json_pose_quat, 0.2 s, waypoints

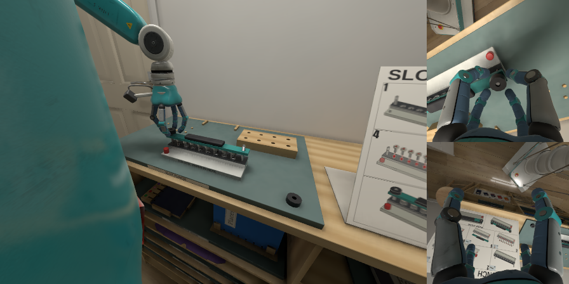R 383 -168 317, 0 0 -100, 0 100 0, 126, tips 0 -73 123, 72 0 123, 0 72 123, -72 0 123. L 255 481 96, 1 -1 -100, -75 66 -1, 39, tips 0 26 124, 26 0 124, 0 -27 123, -27 0 124. Base. Head 55 28. Camera 128 75 265, 51 72 -47, 82 -57 0
{"right": {"position": [0.383, -0.168, 0.317], "rotation": [0.002, 0.000, -1.000, -0.001], "gripper": 0.126, "thumb": [0.000, -0.073, 0.123], "index": [0.072, 0.000, 0.123], "middle": [0.000, 0.072, 0.123], "ring": [-0.072, 0.000, 0.123]}, "left": {"position": [0.255, 0.481, 0.096], "rotation": [0.001, -0.411, 0.912, -0.004], "gripper": 0.039, "thumb": [0.000, 0.026, 0.124], "index": [0.026, 0.000, 0.124], "middle": [0.000, -0.027, 0.123], "ring": [-0.027, 0.000, 0.124]}, "base": [0.000, 0.000, 0.000], "head": [0.960, 0.488]}

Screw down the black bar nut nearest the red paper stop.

{"left": {"position": [0.254, 0.482, 0.096], "rotation": [0.000, -0.393, 0.920, -0.002], "gripper": 0.028, "thumb": [0.000, 0.020, 0.124], "index": [0.020, 0.000, 0.124], "middle": [0.000, -0.021, 0.123], "ring": [-0.021, 0.000, 0.124]}, "head": [0.958, 0.488]}
